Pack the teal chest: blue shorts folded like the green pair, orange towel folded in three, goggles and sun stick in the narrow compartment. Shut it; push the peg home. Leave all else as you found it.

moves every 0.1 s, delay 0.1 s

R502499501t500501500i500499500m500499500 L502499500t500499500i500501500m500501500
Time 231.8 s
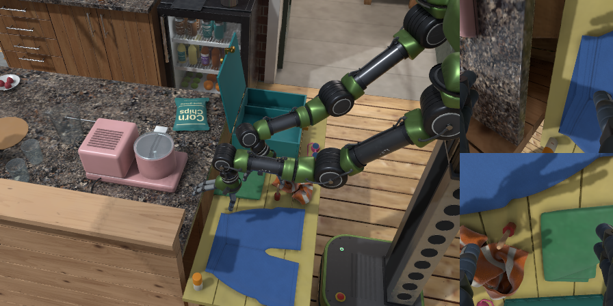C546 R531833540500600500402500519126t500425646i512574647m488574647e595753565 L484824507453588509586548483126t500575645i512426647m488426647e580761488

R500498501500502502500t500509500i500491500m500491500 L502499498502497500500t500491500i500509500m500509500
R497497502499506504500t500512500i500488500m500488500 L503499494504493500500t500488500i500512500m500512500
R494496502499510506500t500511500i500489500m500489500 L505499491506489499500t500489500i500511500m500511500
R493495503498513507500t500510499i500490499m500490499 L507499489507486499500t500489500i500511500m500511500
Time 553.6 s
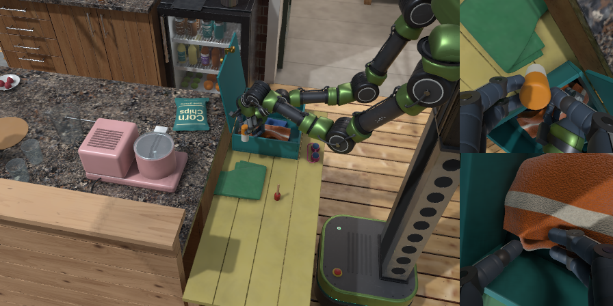C546 R521849622473596505594525523030t500475645i512522646m488523647e637781619 L514813593500600500440500580024t500521645i512479646m488481646e599770535

R509477501503492502500
R510477504506486502500
R512478507507482503500i500502500
R514480510508479503500
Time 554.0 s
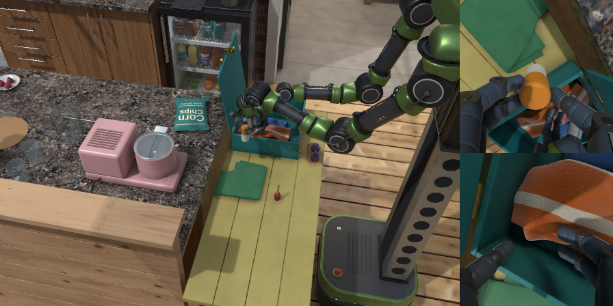C546 R523840623471595506591526531049t500466646i512532647m488533647e642783619 L514813593500600500440500580024t500521645i512479646m488481646e599770535

R515482512508478504500
R515486512509477504500
R514488511509477503500
R514492510510478502500
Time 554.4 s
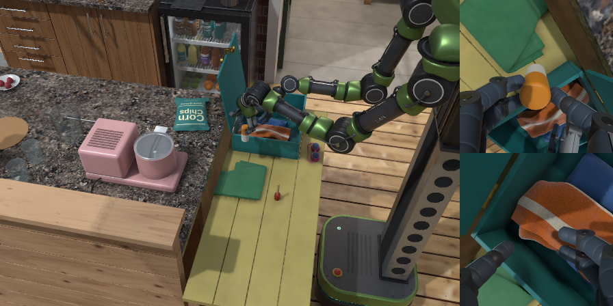C546 R528834627465593507579526556050t500466646i512533647m488533647e647784620 L514813593500600500440500580024t500521645i512479646m488481646e599770535

R513493509510478502500
R513495509511479502500
R512495508511479502500
R512497508510480501500
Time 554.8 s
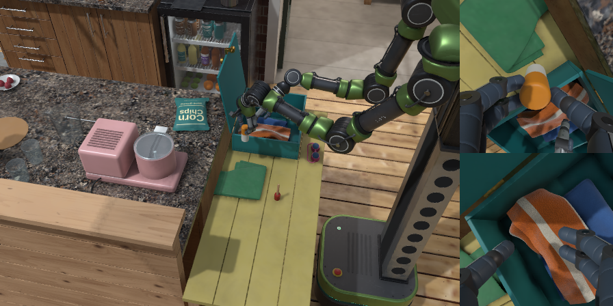C546 R532832631460591508560519577050t500466646i512533647m488533647e650784621 L514813593500600500440500580024t500521645i512479646m488481646e599770535

R511497507510480501500
R510497507509481501500
R510498506509482501500
R510499505508484501500
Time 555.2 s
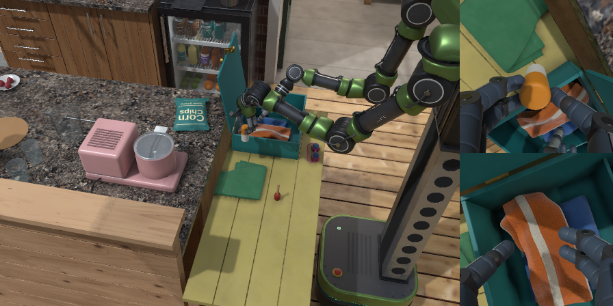C546 R536831633456589509539510591050t500466646i512533647m488533647e651784621 L514813593500600500440500580024t500521645i512479646m488481646e599770535

R509499504507485501500
R506499503505490500500
Li500509498m500508498
hold
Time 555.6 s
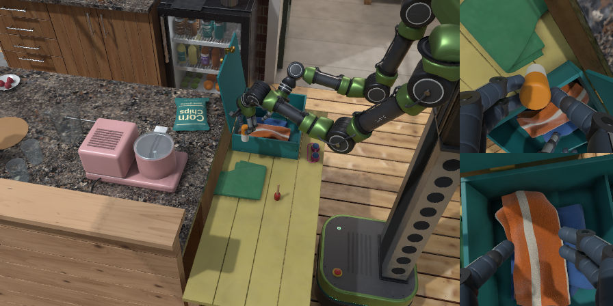C546 R538830635453588509522502597050t500466646i512533647m488533647e651784621 L514813593500600500440500580024t500521645i512479646m488481646e599770535

hold
hold
R510498494500500498500t500492500i500508500m500508500
R520496488500499496500t500484500i500516500m500516500
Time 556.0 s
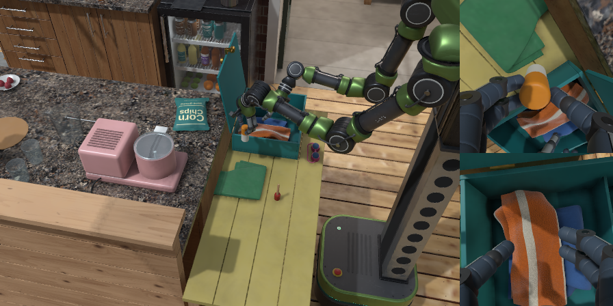C546 R538830635454588509521501598050t500466646i512533647m488533647e651784622 L514813593500600500440500580024t500521645i512479647m488481646e599770535

R529496483500499495500t500477500i500524500m500523500
R532496481500499494500t500474500i500527500m500525500
R535497479499499493500t500480499i500520499m500520499
R536497479499499493500
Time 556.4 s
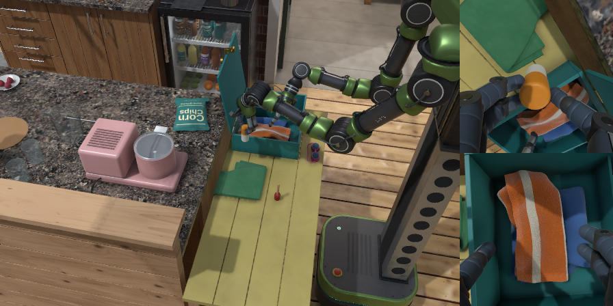C546 R548829630459591508520500598102t500440647i512560648m488558647e657785620 L515813593500600500440500580024t500521645i512479647m488481646e599770535

R538498479499499493500
R539499478499498492500i500502500
R541500478499498492500
R543500478499498492500m500501500
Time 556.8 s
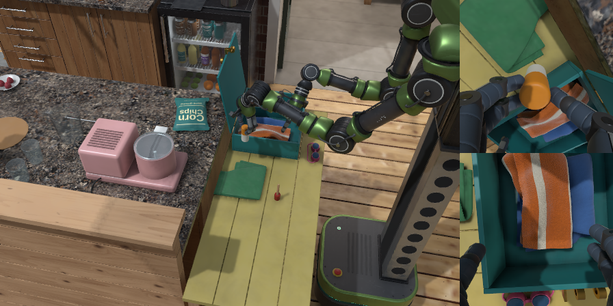C546 R561829623467594507518499598117t500432645i512567647m488566646e666786617 L514813593500600500440500580024t500521645i512479647m488481646e599770535

R544502477499498493500
R545503477499498493500
R544506478499498493500
R541508480499499492500
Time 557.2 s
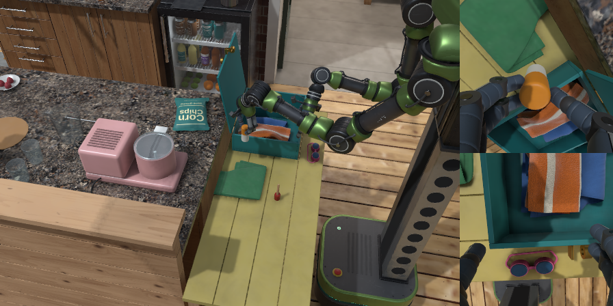C546 R577830615475597505516499599118t500432645i512567647m488567646e677785615 L515813593500600500440500580024t500521645i512479647m488481646e599770535

R536510483499499492500
R531513486498499493500
R525520489498498493500
R522527491498498493500
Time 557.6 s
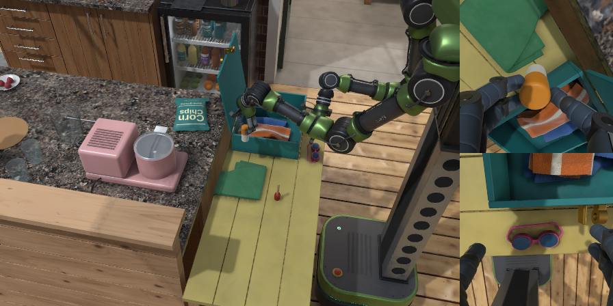C546 R589834610484599504515499599118t500432645i512567647m488567646e686783614 L514813593500600500440500580024t500521645i512479647m488481646e599770535

R517532493499499493500
R514532495499499494500
R509523497
R505512498
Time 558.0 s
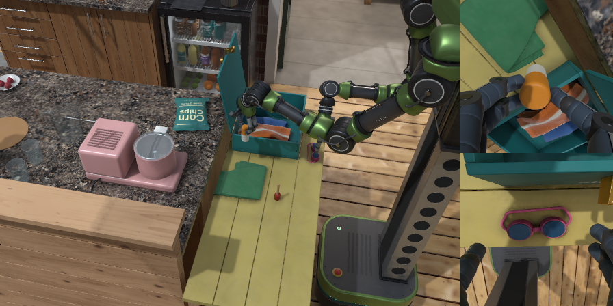C546 R595845608492600502513499599118t500432645i512567647m488567646e688783615 L514813593500600500440500580024t500521645i512479647m488481646e599770535

R502503499500500499500
hold
hold
R501505499
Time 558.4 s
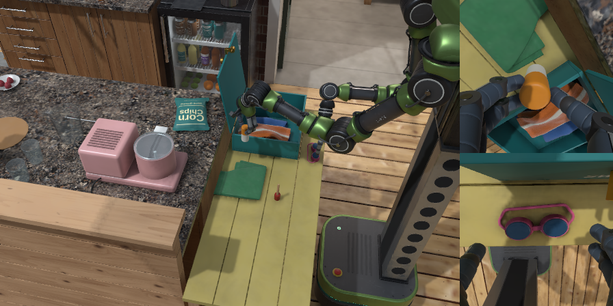C546 R595847607493600502513499599118t500432645i512567647m488567646e687783615 L514813593500600500440500580024t500521645i512479647m488481646e599770535

R501512499
R500518500
R500520500
R500521500500501500500
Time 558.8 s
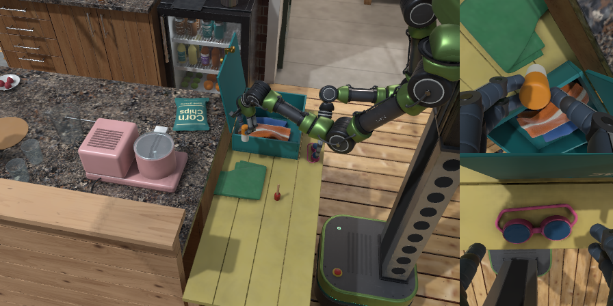C546 R595851607493600502513499599118t500432645i512567647m488567646e687783615 L514813593500600500440500580024t500521645i512479647m488481646e599770535

R501522500
R501521499
R501518499
R500511499
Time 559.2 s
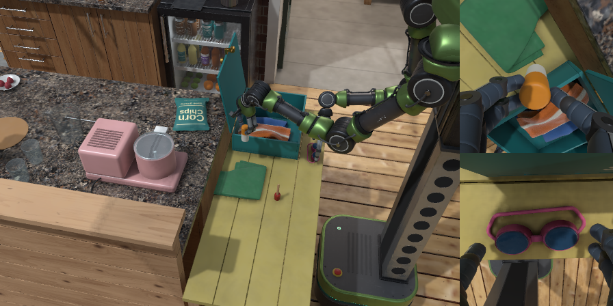C546 R595859607494600502514499599118t500432645i512567647m488567646e685783615 L514813593500600500440500580024t500521645i512479647m488481646e599770535

R501505500
R501501500
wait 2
Rt500505500i500495500m500494500
hold
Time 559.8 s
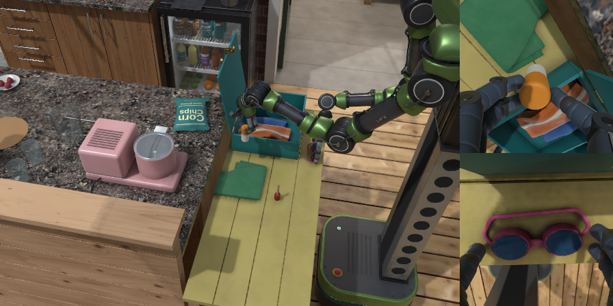C546 R595861607494600502514499599118t500432645i512567647m488567646e685783615 L514813593500600500440500580024t500521645i512479647m488481646e599770535

Rt500505500
Rt500505500i500496500m500495500
Rt500505500i500496500m500495500
Rt500505500i500496500m500494500
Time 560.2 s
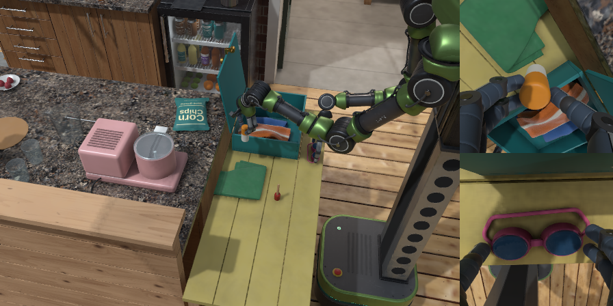C546 R595861608494600502514499599106t500438646i512562647m488561646e685783615 L514813593500600500440500580024t500521645i512479647m488481646e599770535

Rt500505500i500496500m500494500
Rt500501500i500496500m500499500
Ri500495500
Rt500504501i500498501m500496501
Rt500511501i500496501m500492501
Rt500516501i500491501m500488501
